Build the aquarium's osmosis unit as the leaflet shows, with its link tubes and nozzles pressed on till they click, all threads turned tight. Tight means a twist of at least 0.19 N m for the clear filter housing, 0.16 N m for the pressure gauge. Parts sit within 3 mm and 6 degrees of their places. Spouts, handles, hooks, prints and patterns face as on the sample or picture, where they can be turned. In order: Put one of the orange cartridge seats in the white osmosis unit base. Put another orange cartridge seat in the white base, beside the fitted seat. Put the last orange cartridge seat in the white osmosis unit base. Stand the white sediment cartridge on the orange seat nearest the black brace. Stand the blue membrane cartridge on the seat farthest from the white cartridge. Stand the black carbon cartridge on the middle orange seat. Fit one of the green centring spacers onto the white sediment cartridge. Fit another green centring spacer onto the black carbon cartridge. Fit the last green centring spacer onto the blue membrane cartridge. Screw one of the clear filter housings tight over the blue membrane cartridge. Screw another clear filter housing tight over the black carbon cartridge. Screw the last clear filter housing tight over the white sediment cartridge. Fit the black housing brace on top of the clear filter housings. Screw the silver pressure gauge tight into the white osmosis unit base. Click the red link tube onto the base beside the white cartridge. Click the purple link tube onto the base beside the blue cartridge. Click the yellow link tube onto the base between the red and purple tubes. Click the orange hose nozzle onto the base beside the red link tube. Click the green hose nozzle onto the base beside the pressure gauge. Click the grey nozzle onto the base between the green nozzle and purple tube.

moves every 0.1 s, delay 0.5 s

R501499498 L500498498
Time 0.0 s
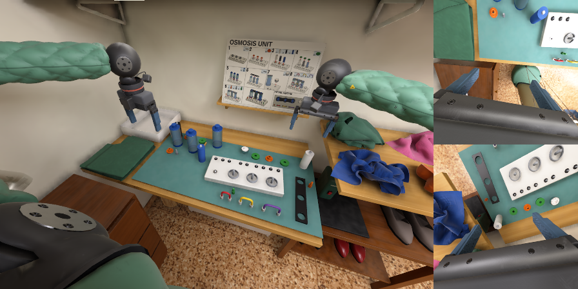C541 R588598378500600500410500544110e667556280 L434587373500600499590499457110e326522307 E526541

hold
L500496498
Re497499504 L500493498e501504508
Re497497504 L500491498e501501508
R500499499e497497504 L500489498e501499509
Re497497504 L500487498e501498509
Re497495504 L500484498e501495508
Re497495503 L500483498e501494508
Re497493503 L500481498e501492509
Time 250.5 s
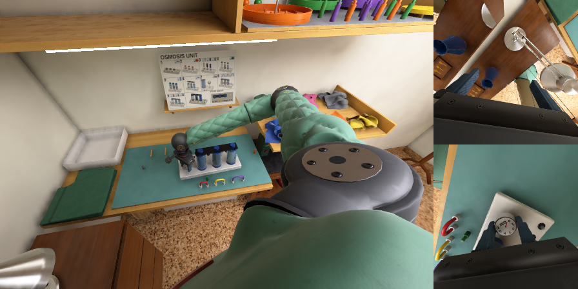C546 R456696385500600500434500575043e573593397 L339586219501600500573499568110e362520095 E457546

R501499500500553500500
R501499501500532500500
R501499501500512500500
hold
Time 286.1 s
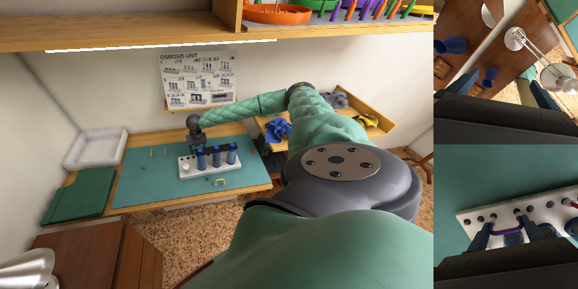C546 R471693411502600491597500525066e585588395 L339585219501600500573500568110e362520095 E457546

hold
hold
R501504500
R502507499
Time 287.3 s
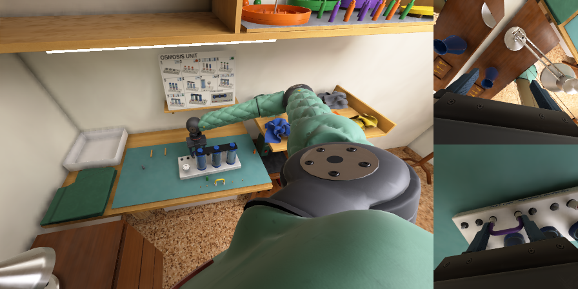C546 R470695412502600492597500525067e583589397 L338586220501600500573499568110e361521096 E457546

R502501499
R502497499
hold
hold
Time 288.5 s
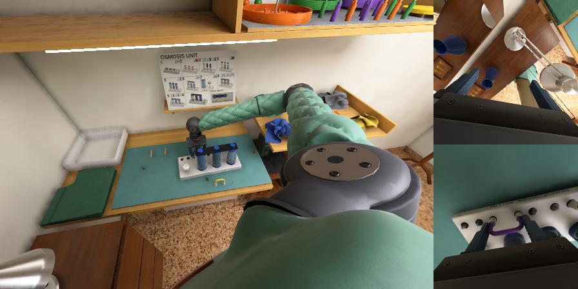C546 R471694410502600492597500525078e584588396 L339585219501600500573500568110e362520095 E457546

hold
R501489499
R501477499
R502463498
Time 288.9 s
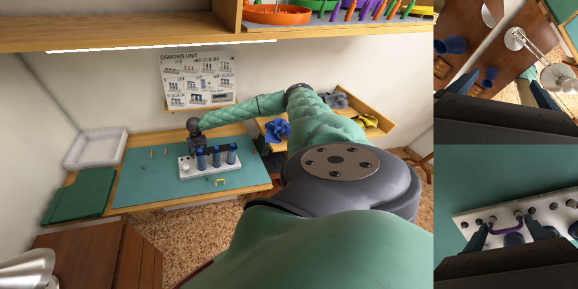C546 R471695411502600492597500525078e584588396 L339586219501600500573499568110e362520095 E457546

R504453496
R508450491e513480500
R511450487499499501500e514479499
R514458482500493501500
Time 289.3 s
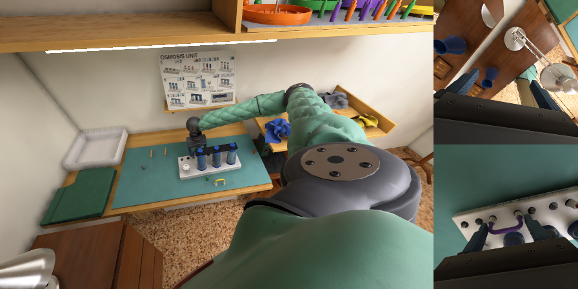C546 R471690410502600492597500525078e585586395 L339586219501600500573500568110e362520095 E457546

R517466479500483501500
R517476478501469502500
R517483479501457503500
R516490480501452503500
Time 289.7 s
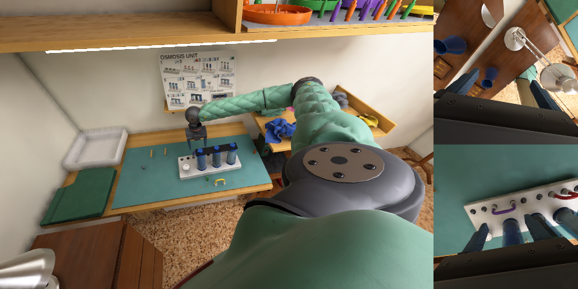C546 R474669407502600492597500525078e593577395 L339585219501600500573500568110e362520095 E457546

R515494481502450503500
R515496481502449503500e511493495
R514498482502450502500e510493496
R514499483502450501500e508496496
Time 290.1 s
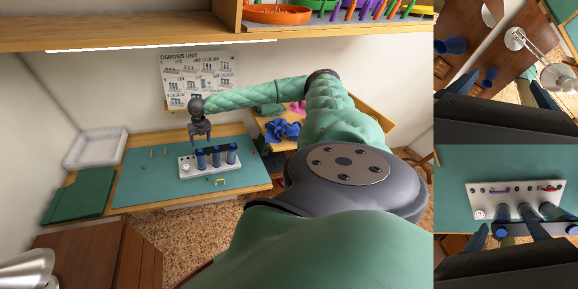C546 R479659399502600494583502556078e602572392 L339585219501600500573500568110e361520095 E457546

R513501483502450501500e508497496
R513502483502449501500
R513503483503450500500
R514505483503450499500
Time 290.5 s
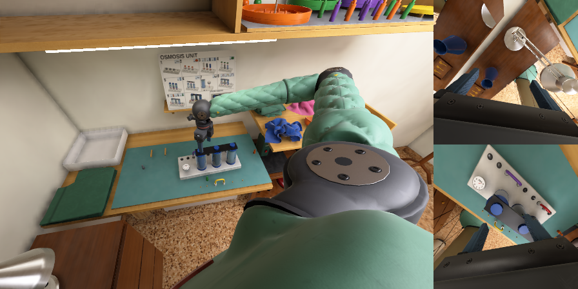C546 R486657391501600498522502597078e608569389 L339585219501600500573500568110e361520095 E457546

R514506483503450499500
R514509482503450498500
R514511482503452498500
R514516481503454497500e503499499
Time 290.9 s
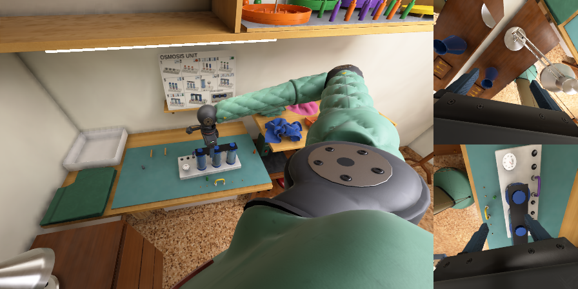C546 R492658383500600503442498581078e613567386 L339585219501600500573500568110e361520095 E457546

R514522482503461497500
R513532483502476498500
R513541484
R509540489
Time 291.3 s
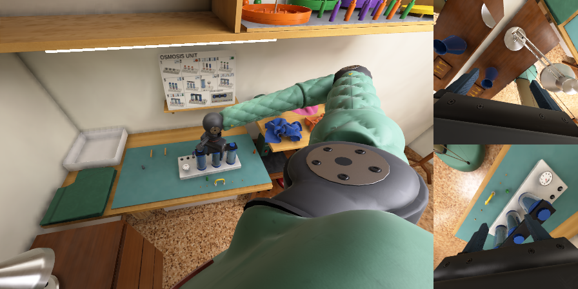C546 R497662376499600507402497520078e617567383 L338585220501600500573500568110e361520095 E457546

R505534494
R503522497
R502513499
R501506499
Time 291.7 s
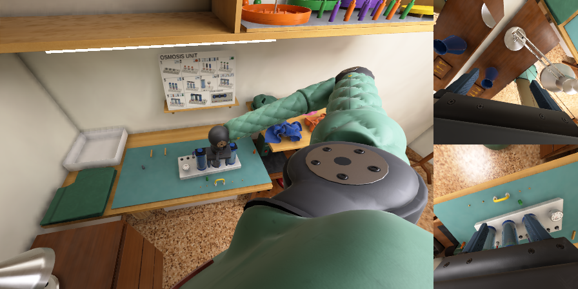C546 R502673370499600509401500483078e617570383 L338585220501600500573500568110e361521096 E457546

R500503499
hold
hold
hold
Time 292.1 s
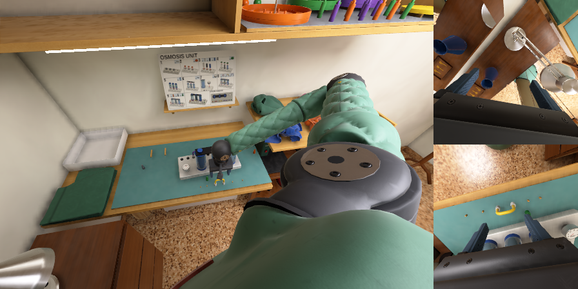C546 R504686367499600509401500483078e615574384 L338585220501600500573500568110e361521095 E457546

R500508499500499500500
R499519498499498501500
R500526498
R501528499500499500500
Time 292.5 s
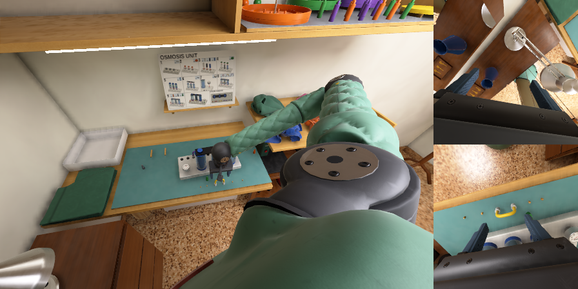C546 R504688367499600509401500483078e614575384 L338585220501600500573500568110e361521095 E457546

R501523499e486510506
R501514499
R500507500
R501503499
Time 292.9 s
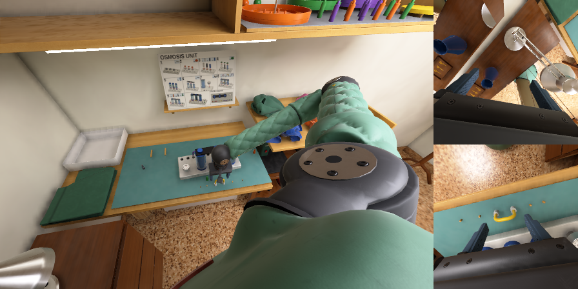C546 R503695367498600508402499482078e612578385 L338585220501600500573500568110e361521095 E457546

R501500499
R501499500500500500470
hold
R501499500
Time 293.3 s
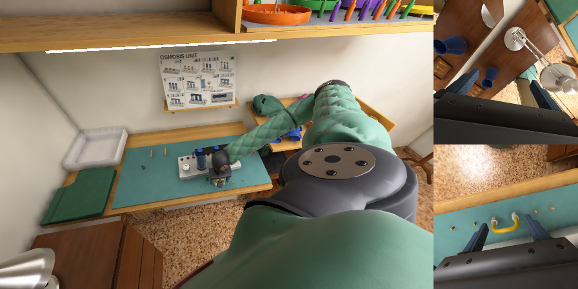C546 R503703367498600508402500481078e608581386 L339586220501600500573500568110e361520095 E457546

hold
hold
hold
R501489499500500500490
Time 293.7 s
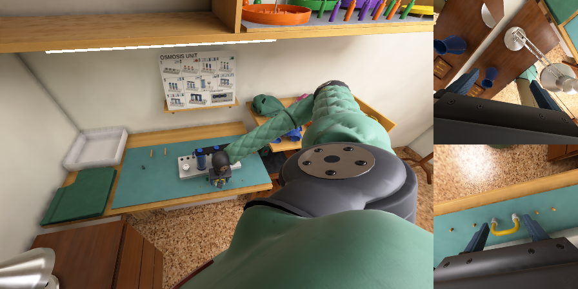C546 R503703367498600508402500481055e608581387 L338585220501600500573500568110e361520095 E457546

R501477499500500500490
R501463500500500500490
R501451501
R500445503
R500445506
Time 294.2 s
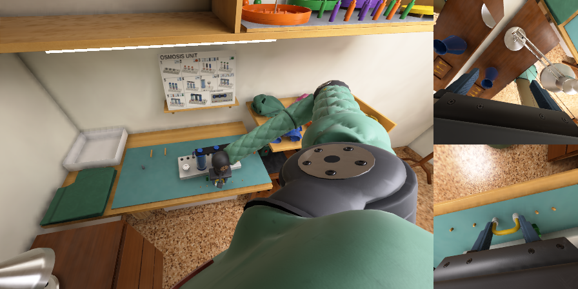C546 R503701367498600508402500481054e609580386 L338586220501600500573500568110e361520095 E457546

R498447512
R496450518500502500500
R496458522499512501500
R495467524498525502500
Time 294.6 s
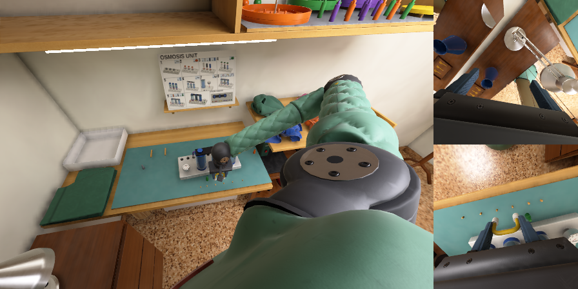C546 R503679368498600508402500481053e616573384 L339585220501600500573500568110e361520095 E457546

R495477525498538502500e498494503
R495483525497547502500e494496505
R495488524497550502500e493497506
R496492523498551502500
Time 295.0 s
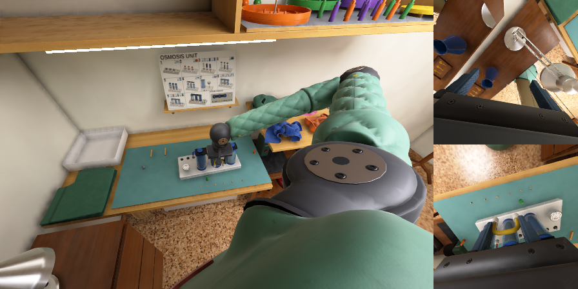C546 R501662375498600508401499488053e621565381 L338586220501600500573500568110e361521096 E457546

R496494521498551501500
R496496520497551501500
R496498520498551501500
R496500520498551500500
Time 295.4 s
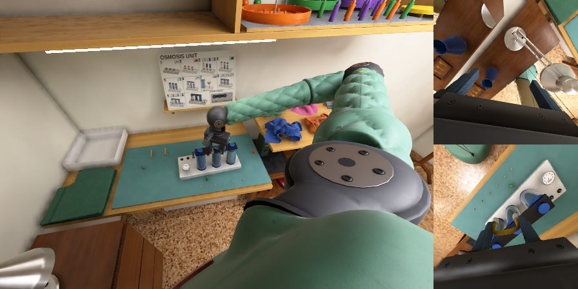C546 R499654385499600504414497551053e620563382 L338585220501600500573500568110e361521095 E457546

R496501520498551499500
R496502520498551498500
R496503521498551498500e485503509
R495506522498551498500e486502509
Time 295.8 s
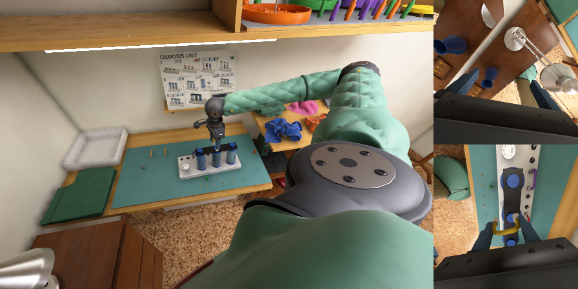C546 R496652396500600500483500599053e618564383 L338585220501600500573500568110e361520095 E457546

R495510522499550497500
R496515522499549497500
R496523520499539497500
R497531519499528498500
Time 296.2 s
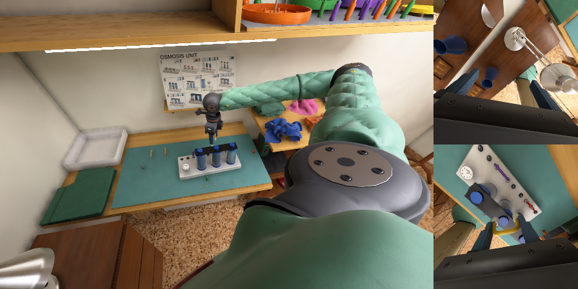C546 R495654404501600496549503587053e614565385 L339585220501600500573500568110e361520095 E457546

R498541513500514499500
R499547507501505500504
R500544500e484515506
R502535497e486511505
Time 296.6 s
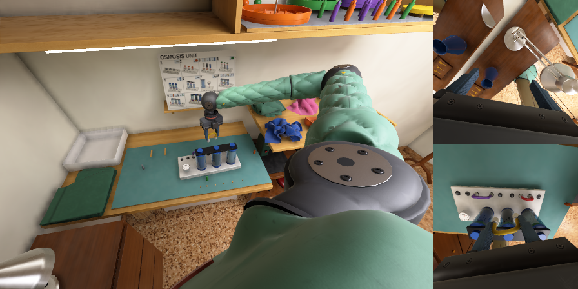C546 R492661413502600493593501537053e609569388 L339586219501600500573500568110e361520095 E457546

R502523496500500500500
R502514496
R501506498
R501503498
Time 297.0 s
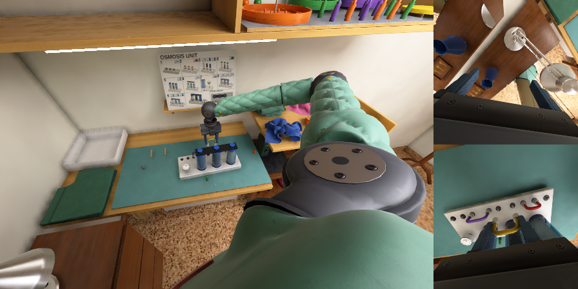C547 R492682417502600492597500524054e603575390 L339585219501600500573500568110e361520095 E457546

hold
hold
hold
R500503500
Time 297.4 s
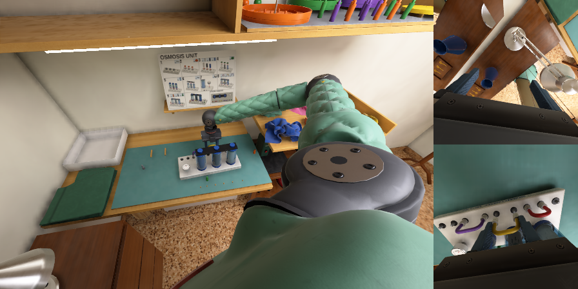C546 R492688416502600492597500524054e601578391 L339585219501600500573500568110e361520095 E457546

R500508501
R500510500499500500500
R500508500
R500506499
R501505499
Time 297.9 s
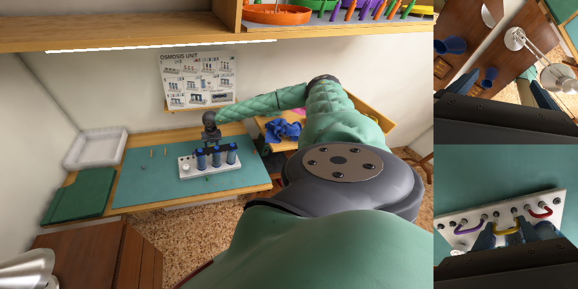C546 R492690416502600492597500524054e600578391 L339585219501600500573500568110e361520095 E457546

R501503499
R501501500
hold
hold
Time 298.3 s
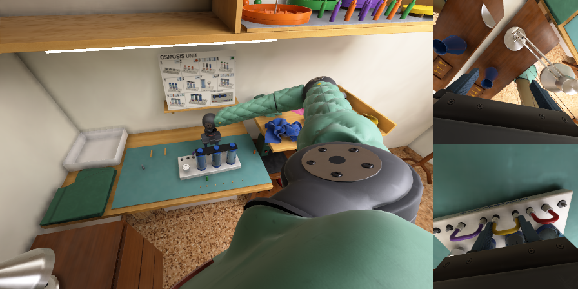C546 R492693416502600491597500524054e599580391 L339586219501600500573500568110e361520095 E457546

hold
R501504499
R501507499
R501510499
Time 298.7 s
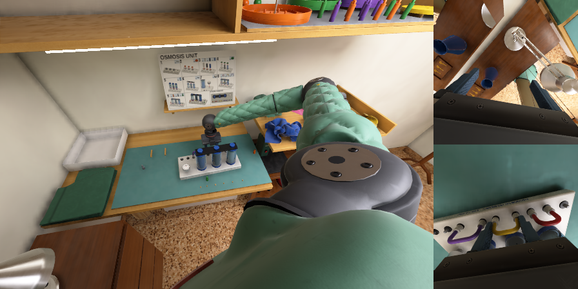C546 R492694416502600491597500524054e598580392 L339586219501600500573500568110e361520095 E457546

R501513499
R501515499
R501515499
R501514499500500501504
hold
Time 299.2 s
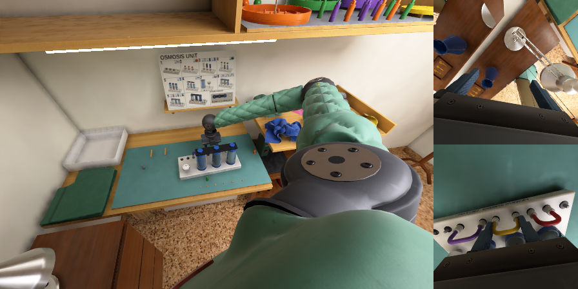C546 R491695417502600491597500524054e598581392 L339586220501600500573499568110e361520096 E457546

R501509499
R501505499
R501500499
R501496499
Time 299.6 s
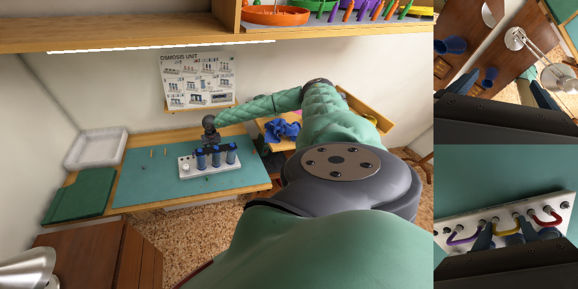C546 R491695418502600491597500524054e597582393 L338586220501600500573499568110e360522097 E457546

R500495499
hold
hold
hold
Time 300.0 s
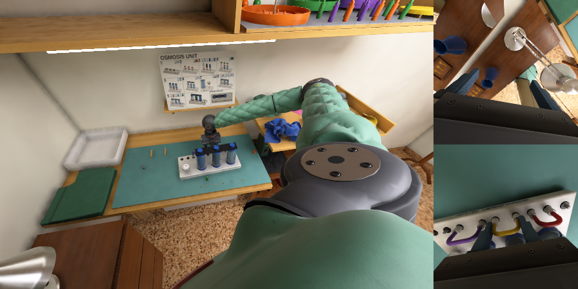C546 R491695417502600491597500524055e598581392 L338586220501600500573499568110e360522096 E457546

R500495499500500500511
hold
hold
hold
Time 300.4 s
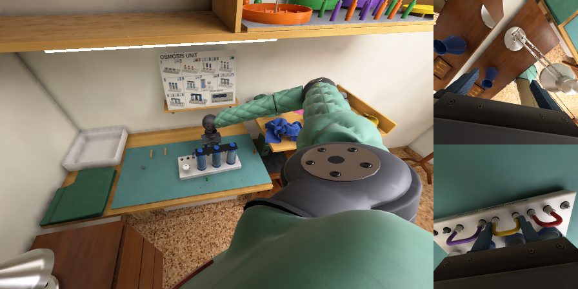C547 R492695416502600491597500524055e599581391 L339585219501600500573500568110e361520094 E457546

hold
hold
hold
hold
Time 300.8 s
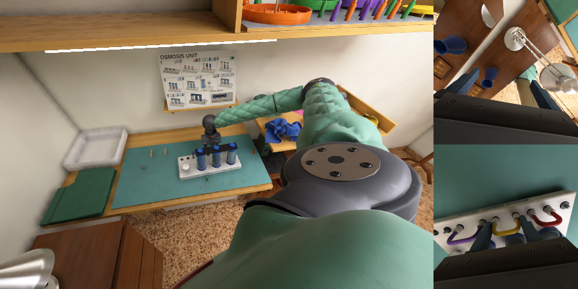C546 R491694416502600491597500524066e599580391 L339585219501600500573500568110e362520095 E457546

R501490500
R502478500
R506463500
R511454500500500500464e515482496
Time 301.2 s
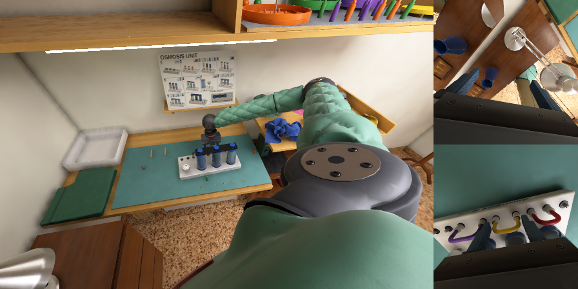C546 R491694416502600491597500524066e599581391 L339585219501600500573500568110e361520095 E457546

R521452502500499500500e521477493
R531460503500497500500
R542474505500490498500
R549489505499482496500
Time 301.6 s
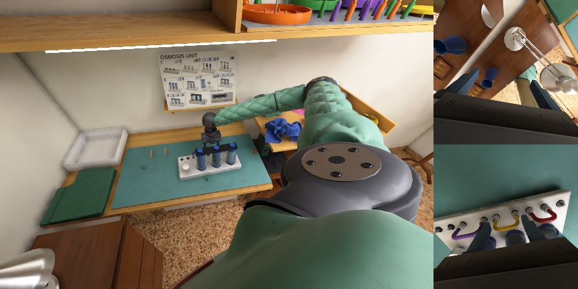C546 R492688416502600491597500524066e602577390 L339585219501600500573500568110e362520094 E457546

R553501507498475495500
R552510506497471495500
R553516506497469494500
R553518506496467493500
